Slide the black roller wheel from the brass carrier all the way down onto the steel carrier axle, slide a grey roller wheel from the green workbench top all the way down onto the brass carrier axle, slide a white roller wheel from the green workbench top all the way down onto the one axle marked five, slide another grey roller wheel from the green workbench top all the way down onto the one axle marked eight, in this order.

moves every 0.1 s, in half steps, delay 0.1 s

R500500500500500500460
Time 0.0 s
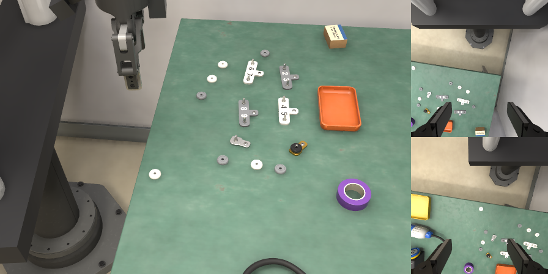C548 R470613388500600500495500600085e402540427 L470603486500600500496500600085e411547532

R509506502500500500460
R522514506500498500460
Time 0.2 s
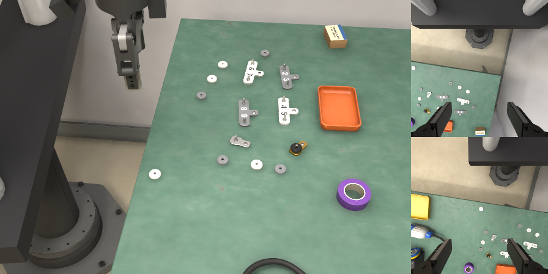C548 R471613388500600500496500600085e403540427 L470603486500600500496500600085e411547532

R541526510
R562538514500498500500
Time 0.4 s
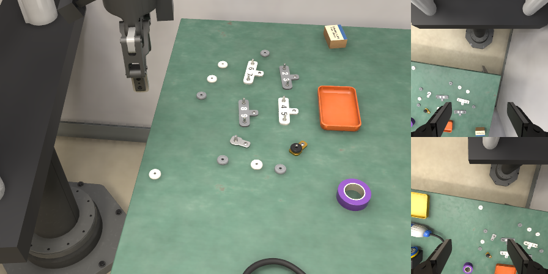C548 R475616389500600500494500600085e407542429 L469603486500600500496500600085e411547532

R577548519500496500500
R584556520
